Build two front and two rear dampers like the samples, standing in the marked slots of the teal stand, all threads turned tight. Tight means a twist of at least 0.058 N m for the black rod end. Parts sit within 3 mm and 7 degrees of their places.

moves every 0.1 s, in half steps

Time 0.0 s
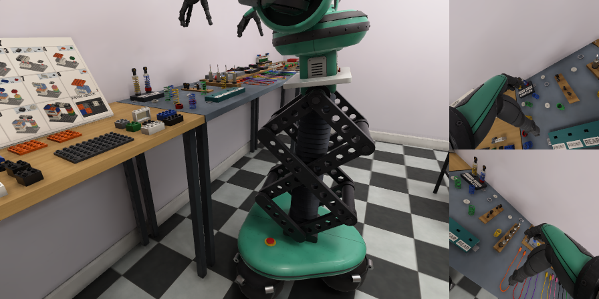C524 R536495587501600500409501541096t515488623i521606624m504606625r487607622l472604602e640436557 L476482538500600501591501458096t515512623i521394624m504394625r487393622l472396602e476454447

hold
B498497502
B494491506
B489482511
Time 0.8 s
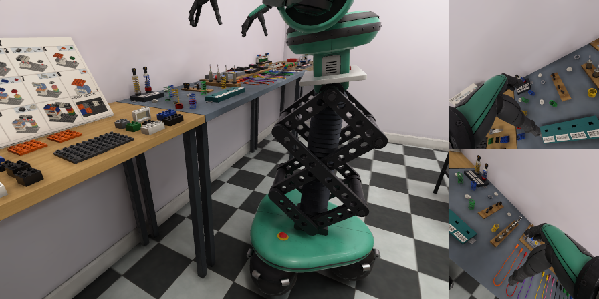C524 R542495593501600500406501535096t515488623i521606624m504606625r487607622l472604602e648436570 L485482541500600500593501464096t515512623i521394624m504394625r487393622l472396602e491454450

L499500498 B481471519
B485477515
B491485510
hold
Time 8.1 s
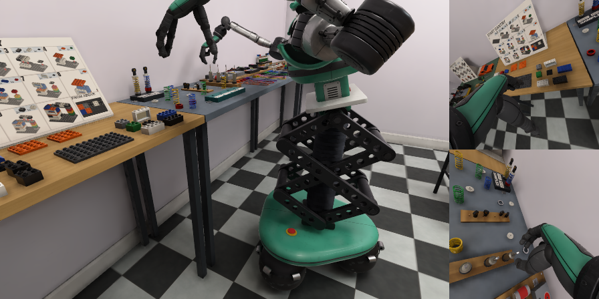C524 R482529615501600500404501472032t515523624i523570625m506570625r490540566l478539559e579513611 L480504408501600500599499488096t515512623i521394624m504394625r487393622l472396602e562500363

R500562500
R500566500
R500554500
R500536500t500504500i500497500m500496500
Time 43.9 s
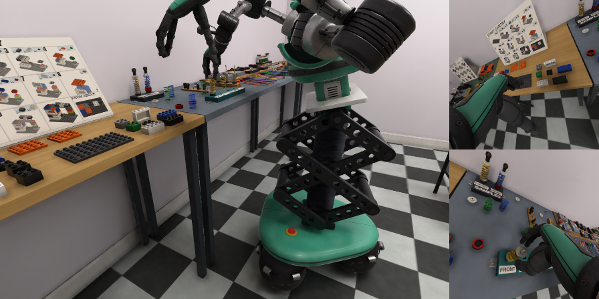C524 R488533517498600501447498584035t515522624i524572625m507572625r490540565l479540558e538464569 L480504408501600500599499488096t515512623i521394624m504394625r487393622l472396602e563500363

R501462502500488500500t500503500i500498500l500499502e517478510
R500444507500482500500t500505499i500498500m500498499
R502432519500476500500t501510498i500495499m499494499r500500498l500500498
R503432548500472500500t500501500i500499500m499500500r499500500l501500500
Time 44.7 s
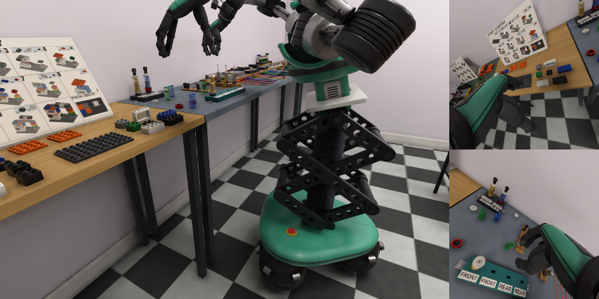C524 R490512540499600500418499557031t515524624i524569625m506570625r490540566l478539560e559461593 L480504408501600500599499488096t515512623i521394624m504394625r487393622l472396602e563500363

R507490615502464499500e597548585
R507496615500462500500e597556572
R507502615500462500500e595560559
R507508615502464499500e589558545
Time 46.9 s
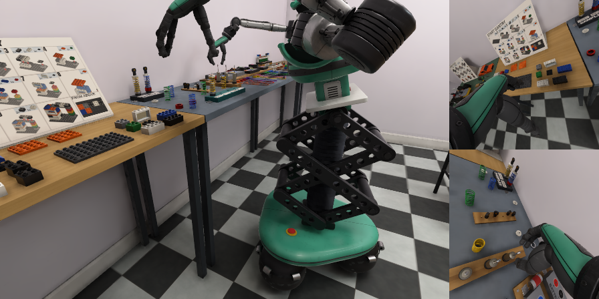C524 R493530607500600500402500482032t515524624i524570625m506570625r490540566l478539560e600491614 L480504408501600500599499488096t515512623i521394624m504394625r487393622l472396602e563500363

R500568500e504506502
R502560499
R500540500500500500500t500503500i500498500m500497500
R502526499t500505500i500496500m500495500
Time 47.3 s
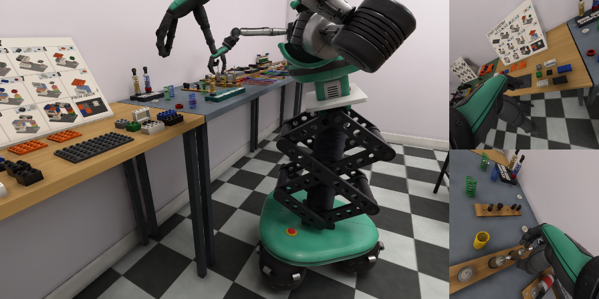C524 R493541607500600500402500482031t515524624i524570625m506570625r490540566l478539560e601492614 L480504408501600500599499488096t515512623i521394624m504394625r487393622l472396602e563500363

R500512500i500496500m500495500
Rt500505500i500496500m500495500
Rt500504500i500496500m500495500
Rt500504500i500496500m500495500
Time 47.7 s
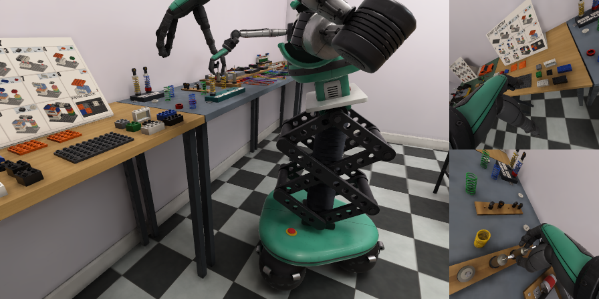C524 R494544607501600500402501482019t515530624i524564625m506563625r490540566l478539560e601492614 L480504408501600500599499488096t515512623i521394624m504394625r487393622l472396602e563500363

Rt500504500i500496500m500495500
Rt499500500i500496500m500497500
Ri500495500m500500499
Rt500503499i500499500m500498499
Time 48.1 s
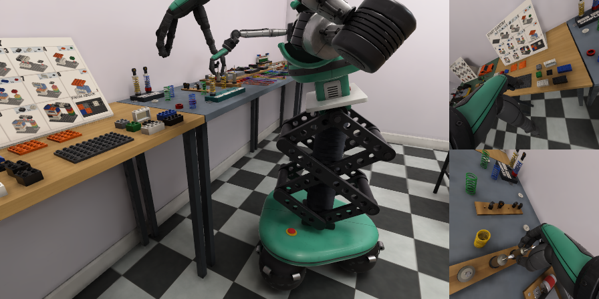C524 R494544607501600500402501482015t515530625i524560626m506560626r490540566l478539560e601492614 L480504408501600500599499488096t515512623i521394624m504394625r487393622l472396602e563500363

Rt501510497i500499499m500496498r500500499l501500499
R500498500t501514496i499498498m500494498r500500497l501500497
R500490500t501512497i499496499
R500476500i499495499m499494498r500500497l501500497
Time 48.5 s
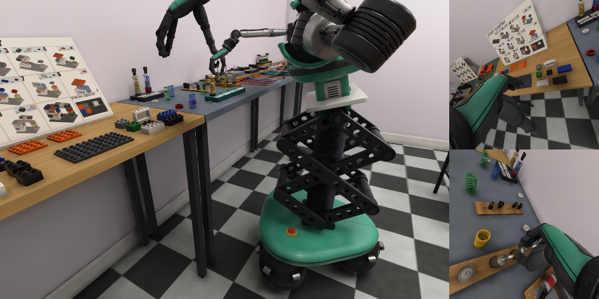C524 R494543607501600500402501482013t515533624i524561625m507560625r490540564l479539557e601492614 L480504408501600500599499488096t515512623i521394624m504394625r487393622l472396602e563500363

R502460499500506500500r500500497l501500498
R501448494500512500500m499493497l501500498
R500440483500522500500t501511497i499495498r500500497l500500498
R501440469500530500500l500500498
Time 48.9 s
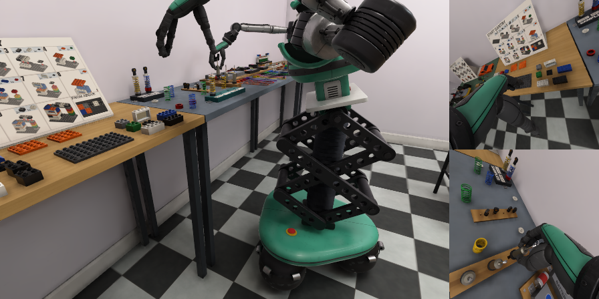C524 R494534605501600500400501490013t515533624i524561625m506560625r490540561l479539555e601491614 L480504408501600500599499488096t515512623i521394624m504394625r487393622l472396602e563500363

R502446453500534500500t501512496i499494498r500501497l500500498
R504458442500536500500t501514496m500493497r500501497l500501498
R503470435500536500500l500501498
R502480430500536500500i499493498r500501498e475476497
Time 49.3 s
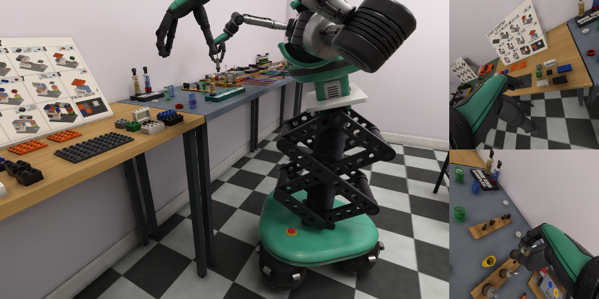C524 R494524594500600500401500516012t516533624i524561625m506560625r490540558l479540552e599488614 L480504408501600500599499488096t515512623i521394624m504394625r487393622l472396602e563500363

R503486428500536500500l500501499e465470494
R504492426500536500500e457468493
R504498426499536498500r499502499l500501499e450468490
R503496428500536500500
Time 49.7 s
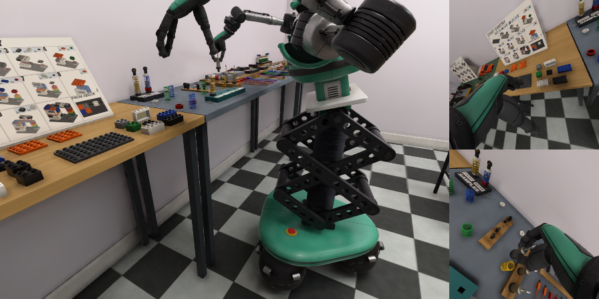C524 R495523579500600500409500541012t516533624i524560625m506560625r490542556l478541551e591482613 L480504408501600500599499488096t515512623i521394624m504394625r487393622l472396602e563500363

R503504428500536500500
R503506428500536500500
R504508426499536498500
R503510428499536498500
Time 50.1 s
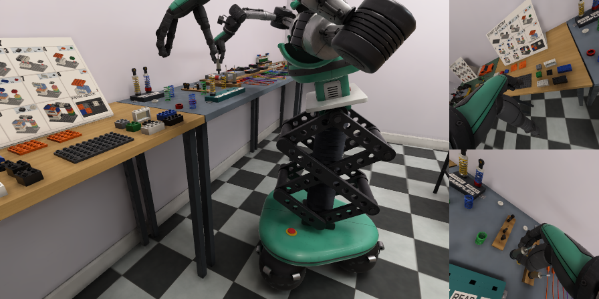C524 R496524564501600501422500563012t516533624i524560625m506560625r490543556l478542551e576475608 L480504408501600500599499488096t515512623i521394624m504394625r487393622l472396602e563500363

R504512429499536498500e422468456
R504514429500536500500e421470449
R504516429500536500500e422476444
R504520429500536500500e424482440
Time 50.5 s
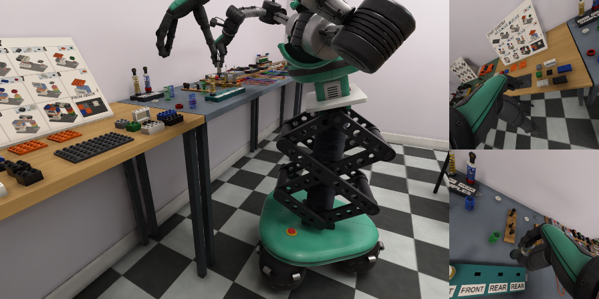C524 R496527549501600501441500581012t516533624i524560625m506560625r490543556l478542551e560469598 L480504408501600500599499488096t515512623i521394624m504394625r487393622l472396602e562500363

R502524430500536500500e432472431
R504526432498536501500e444460422
R504532439498534501500e452466423
R503532448500532500500e458476429
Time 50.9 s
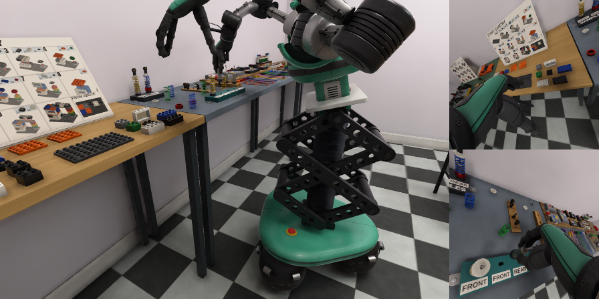C524 R497533535500600500464500593012t516533624i524560625m506560625r490543556l478542551e547463583 L480504408501600500599500488096t515512623i521394624m504394625r487393622l472396602e563500363

R502534466499526498500e471482442
R501526482499518498500
R500514493
R502506499500502500500
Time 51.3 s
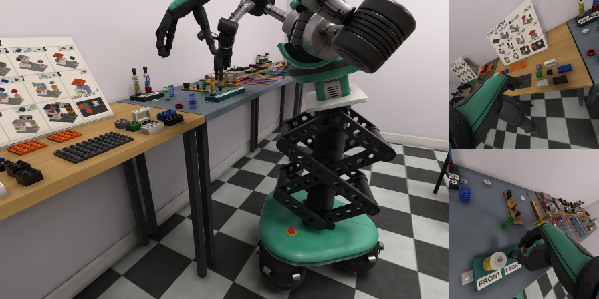C524 R497538530501600500477500597012t516533624i524560625m506560625r490543556l478542551e542461574 L480504408501600500599499488096t515512623i521394624m504394625r487393622l472396602e563500363

hold
R500498500
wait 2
R502500499
R500502497504500502500
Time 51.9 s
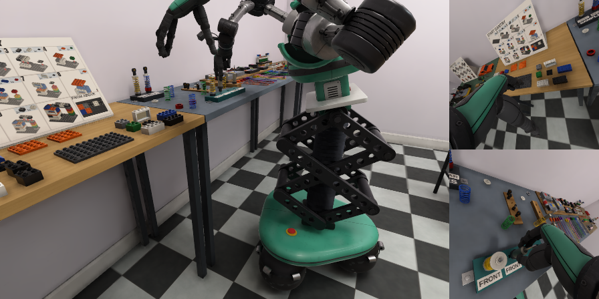C524 R497538530501600500477500597012t516533624i524560625m506560625r490543556l478542551e542461574 L480504408501600500599499488096t515512623i521394624m504394625r487393622l472396602e563500363

R500504497
R502506499
R500508500
R500510500
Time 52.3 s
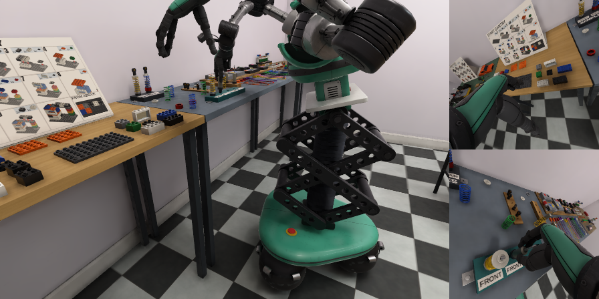C524 R497540530500600502477498597012t516533624i524560625m506560625r490543556l478542551e541462573 L480504408501600500599499488096t515512623i521394624m504394625r487393622l472396602e563500363

R500510500
R501510502
R501510502
R500510500
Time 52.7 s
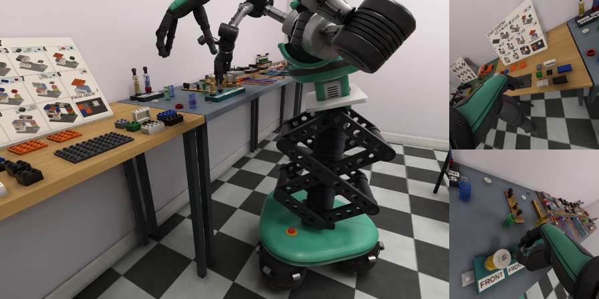C524 R497542530500600502477498597012t516533624i524560625m506560625r490543556l478542551e540463573 L480504408501600500599499488096t515512623i521394624m504394625r487393622l472396602e563500363

R500508500
R500504500
Rt500514496i498492497m500494498
hold
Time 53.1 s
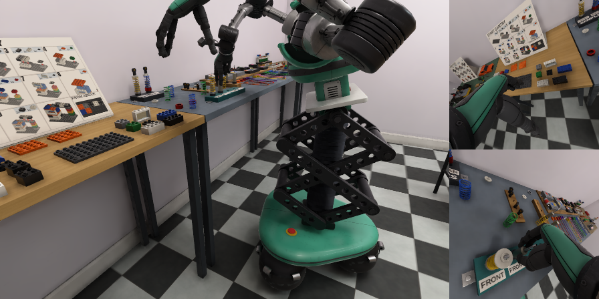C524 R497543530500600502477498597012t515533624i524560625m506560625r490543556l478542551e540463573 L480504408501600500599499488096t515512623i521394624m504394625r487393622l472396602e563500363

hold
R502500499t500507498i500496499m500496499
Rt501500500i501500500m500500499
R500502500t501499500i500501500m500501500
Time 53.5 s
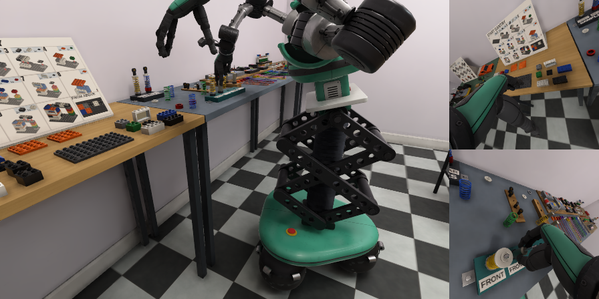C524 R497543530500600502477498597013t515532625i524560625m506560626r490543556l478542551e540463573 L480504408501600500599499488096t515512623i521394624m504394625r487393622l472396602e563500363

Rt501499500i500502500m500502500
Rt500498500i500503500m500502500
Rt500498500i500503500m500503500
Rt500493500i500508500m500508500r500499504l500499503
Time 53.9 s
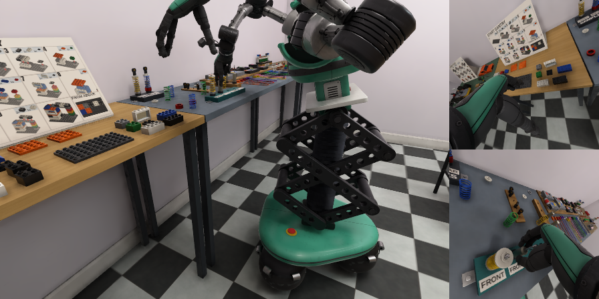C524 R497544530500600502477498597019t515530625i524564625m506563626r490543556l478542551e540463573 L480504408501600500599499488096t515512623i521394624m504394625r487393622l472396602e563500363

Ri500506500
Rr500498507l501498506
Rl501499504
R500488500t500497500i500503500m500503500r500500503l500500503
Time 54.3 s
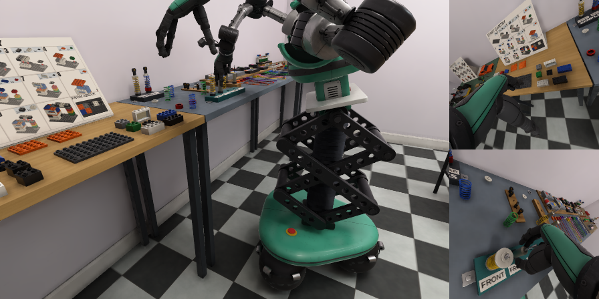C524 R497544530500600502477498597031t515524625i524570625m506570626r490541563l478540556e540463573 L480504408501600500599499488096t515512623i521394624m504394625r487393622l472396602e563500363

R500472500t500496500i500504500m500504500r500500502l500500502
R501448502r500500502
R501426502e529454495
R498418507r500500502l501500501e540440493
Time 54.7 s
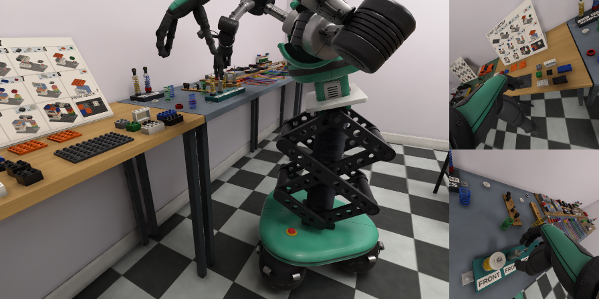C524 R497534530500600502477498597038t515520625i524573625m506574626r490541565l478540558e543458573 L480504408501600500599499488096t515512623i521394624m504394625r487393622l472396602e563500363

R495426516e537456502
R486442541e533480523
R473458571l500499501e533494540
R464472592500498500500
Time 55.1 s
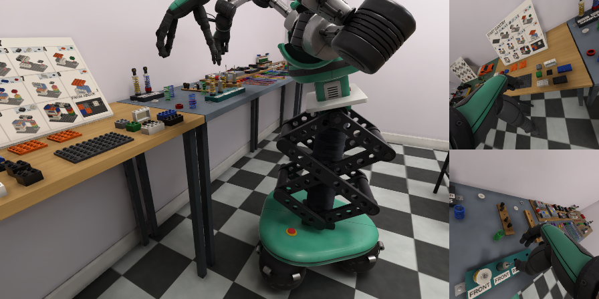C524 R494521538500600502477498597039t515520625i524573625m506574626r490541566l479539559e551452577 L480504408501600500599499488096t515512623i521394624m504394625r487393622l472396602e563500363

R462488602
R461502607
R458510610500500500500
R457514608
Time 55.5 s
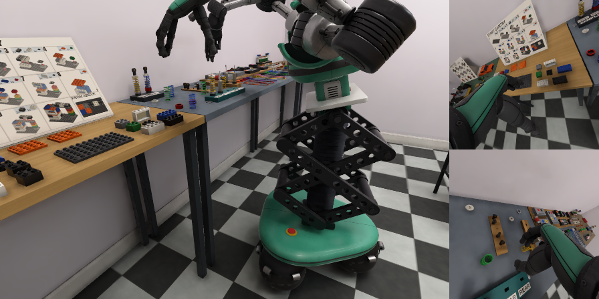C524 R486520560501600501476499597039t515520625i524573625m506574626r490541566l478539560e557457588 L480504408501600500599499488096t515512623i521394624m504394625r487393622l472396602e563500363

R458520607
R460524606
R461528605500498500500
R461532605
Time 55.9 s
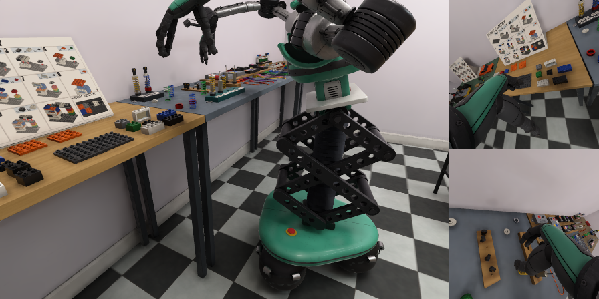C524 R477525583502600501476499597039t515520625i524574625m506574626r490541566l478539560e559463595 L480504408501600500599499488096t515512623i521394624m504394625r487393622l472396602e563500363

R460534603e499528516
R459536601500500503500
R459538601
R461544600
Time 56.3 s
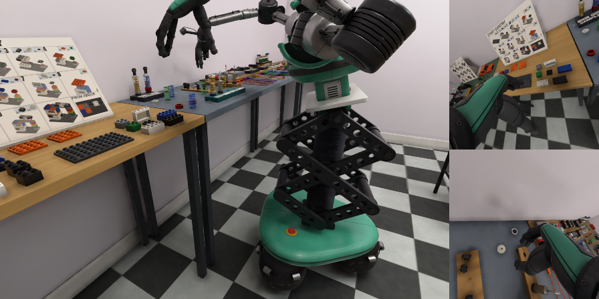C524 R469533604501600500475500597039t515520625i524574625m506574626r490541566l478539560e558470597 L480504408500600500599500488096t515512623i521394624m504394625r487393622l472396602e563500363

R461548597
R465550589
R468550577501498502500
R475546554
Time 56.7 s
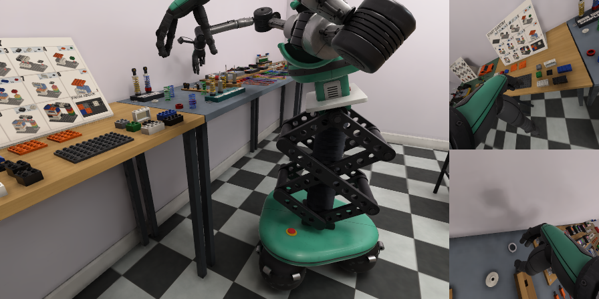C524 R462543623502600500475500597039t515520625i524574625m506574626r490541566l478539560e553479597 L480504408501600500599499488096t515512623i521394624m504394625r487393622l472396602e563500363

R485536529
R491524512e493526500
R497510502
hold
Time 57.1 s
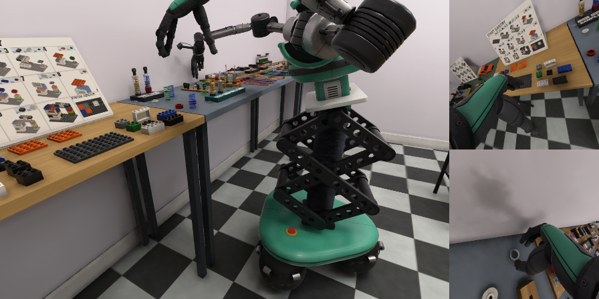C524 R460549628501600500474500597039t515520625i524574625m506574626r490541566l478539560e551484597 L480504408501600500599499488096t515512623i521394624m504394625r487393622l472396602e563500363

hold
hold
R500516500
R500532500
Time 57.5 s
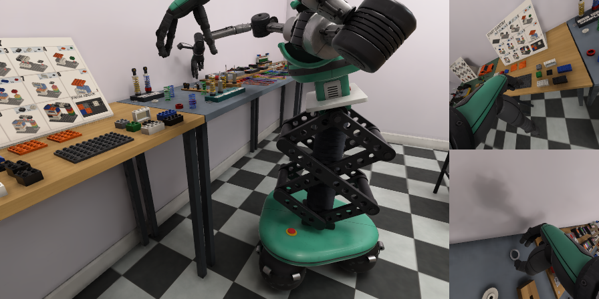C524 R460550628501600501474500597039t515520625i524574625m506574626r490541566l478539560e551485597 L480504408501600500599499488096t515512623i521394624m504394625r487393622l472396602e563500363

R499540498
R497534500t500504500i500497500m500496500
R499526498t500506500i500495500m500494500
R500512500m500494500
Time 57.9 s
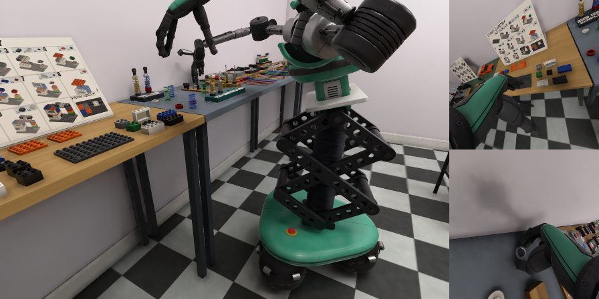C524 R460557628501600501474500597033t515523625i524571625m506571626r490541566l478539560e549488596 L480504408501600500599499488096t515512623i521394624m504394625r487393622l472396602e563500363

R502504499t500505500i500495500m500495500
Rt500503499i499499500m500498499
Rt500505499i499498500m500497499r500500498l501501498
Rt500505499r500500497
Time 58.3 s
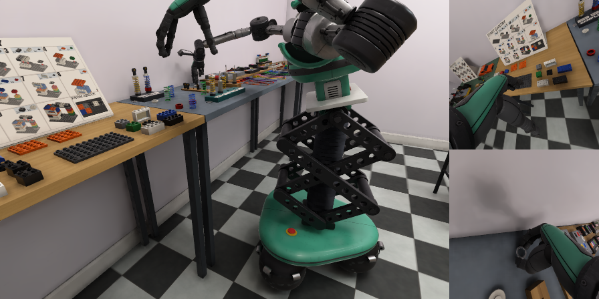C524 R460557627501600500474500597027t515525624i523567625m506566625r490541566l479539559e549488596 L480504408501600500599499488096t515512623i521394624m504394625r487393622l472396602e563500363

Rl501500497
Rr500500497l500500498
hold
Rl500501499
Rm500498499
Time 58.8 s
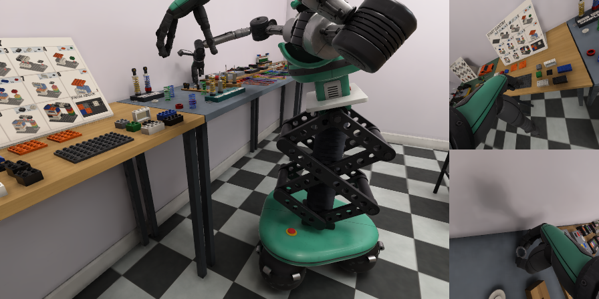C524 R460557627501600500474500597026t515526624i523567625m506566625r490541562l479540556e549488596 L480504408501600500599499488096t515512623i521394624m504394625r487393622l472396602e563500363

hold
R501502502
R501490502
R504476495
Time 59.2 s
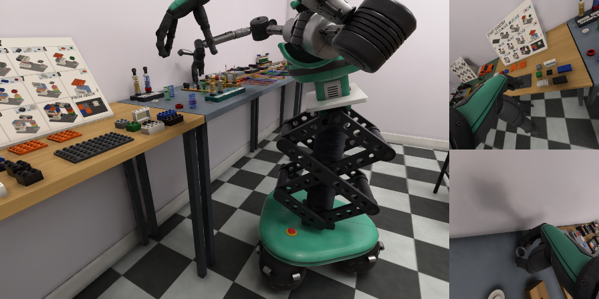C524 R460556627501600500474500597025t515527624i523567625m506566625r490541562l479540556e550488597 L480504408501600500599499488096t515512623i521394624m504394625r487393622l472396602e563500363

R511458474
R518446451e522458509
R528442431
R535446413499500498500
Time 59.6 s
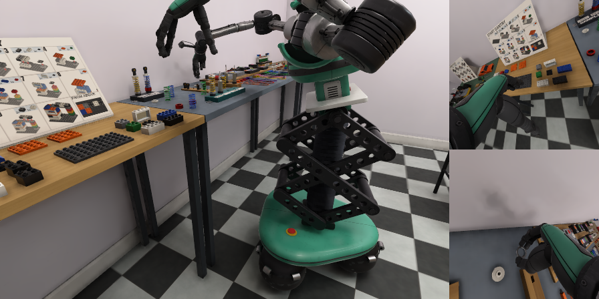C524 R464545616500600501474499597025t515527624i523567625m506566625r490541562l479540556e554481598 L480504408501600500599499488096t515512623i521394624m504394625r487393622l472396602e563500363

R538450404
R538454401
R539458400e512468496
R540462397e506468491
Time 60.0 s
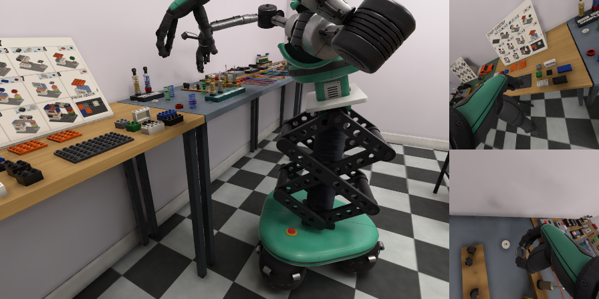C524 R472536595500600501474499597025t515527624i523567625m506566625r490541562l479540556e558474599 L480504408501600500599499488096t515512623i521394624m504394625r487393622l472396602e563500363

R540466397e500470487
R540466397
R541468396
R540470394
